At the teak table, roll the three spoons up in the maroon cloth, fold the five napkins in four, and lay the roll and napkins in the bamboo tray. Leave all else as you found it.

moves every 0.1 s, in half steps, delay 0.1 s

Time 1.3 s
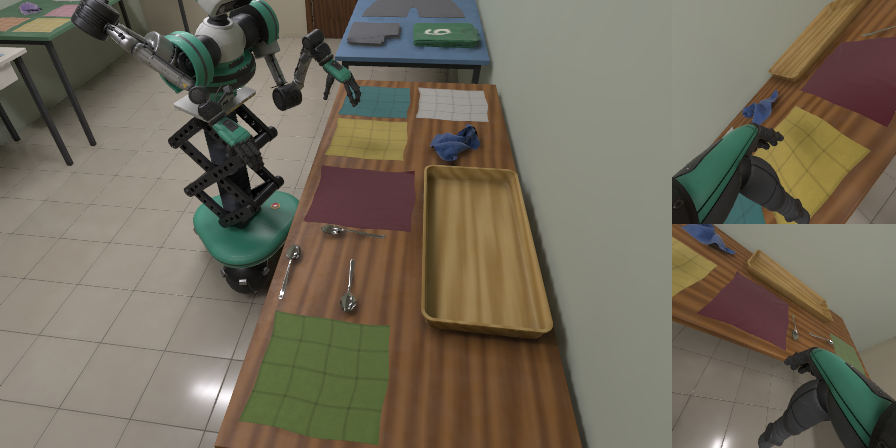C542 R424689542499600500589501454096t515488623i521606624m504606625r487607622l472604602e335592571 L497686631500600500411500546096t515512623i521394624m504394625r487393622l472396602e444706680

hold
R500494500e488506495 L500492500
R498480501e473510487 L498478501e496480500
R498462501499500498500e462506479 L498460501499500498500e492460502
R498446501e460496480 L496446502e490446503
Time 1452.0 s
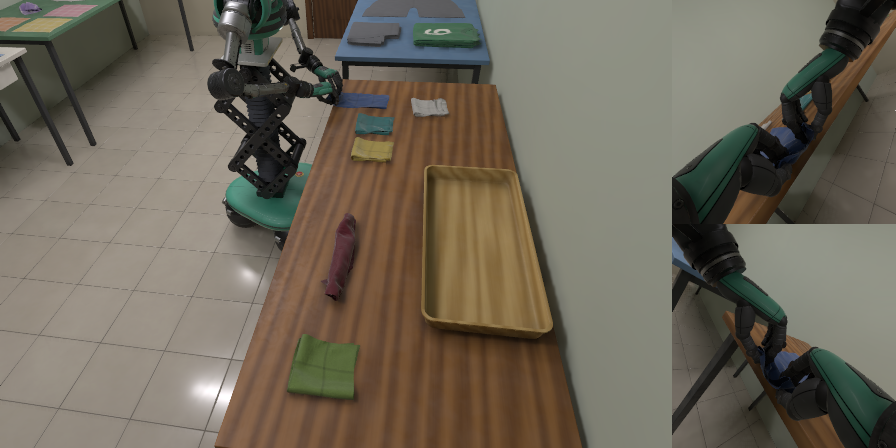C542 R488723700541588524576453545000t515544622i521556625m504555623r488553622l472555609e402662615 L490723718535587464439550562000t515456622i521443625m504443624r488446622l472444610e437669829

Rr500499500l500499500 Li500505499
Rt502515494i500487495m500498499 Lr500501500l500501500
R502496499r500499500l500499500 L503496501501500502500
R502490499499500503500 L504490500504500503500t501497499i499506498
R504484500498500505500t502515493m500498499r500499500l500499500 L504486500505500504500
R504484500497500506500i498486495 L504484498505500504500
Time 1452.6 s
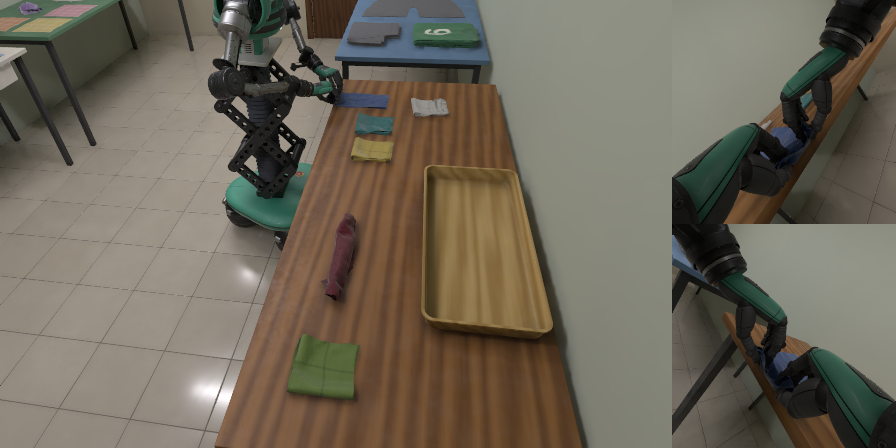C542 R488722700540589523576454545000t516545622i522556626m504555623r488552622l472554609e403661614 L491722718534587465439548562000t515456622i521443625m504443624r488447622l472445610e438669829

R506484499496500505500 L504484498505500506500
R504484498496500505500 L504484498505500506500
R504484498497500506500m501497499 L504484500505500506500t501495499m500501500
R502484499497500506500 L504484500505500504500t501496499
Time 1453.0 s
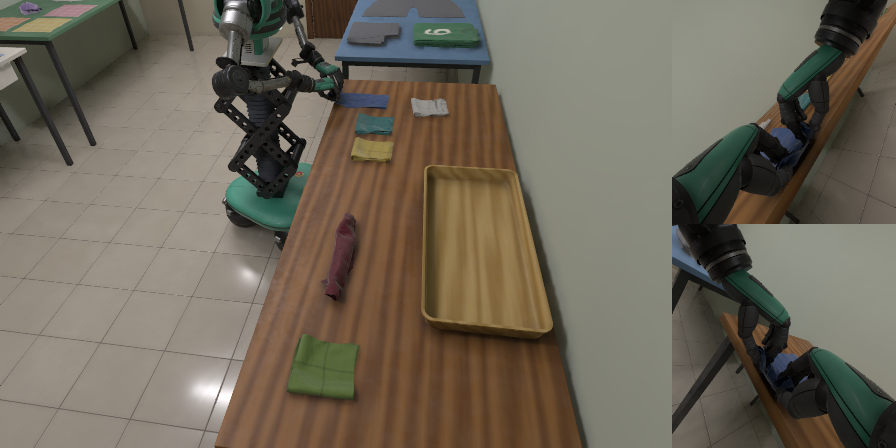C542 R489719700536591521578458546000t516545622i522556626m504555623r488551622l472553609e407659612 L491719718530590468437544564000t515456622i521443625m504443624r488447622l472445610e442667830

R503488501 L502486499505500504500
R502492499499500503500 Lt501494498i500507498m500502499r500501500l500501500
L500498500t501495498m500501499
Lt501496499i500506498
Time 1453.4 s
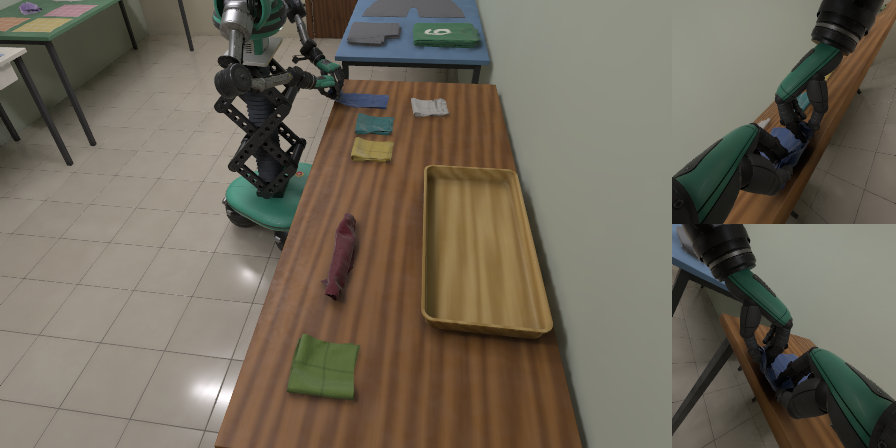C542 R489717700534592520579461547000t516545622i522556626m505555623r488551622l472553609e410657610 L492717718528591471436541565000t515456622i521443626m504444624r488448622l472446610e445666830

R500500500 Lt501495498i499507498
hold
R502496499 L502496499t501496499
R504492498498500501500 L504492500503500501500
R508486498497500504500 L509484500504500503500
R512480498497500506500 L513480500505500504500t501495498m500501500r500501500l500501500
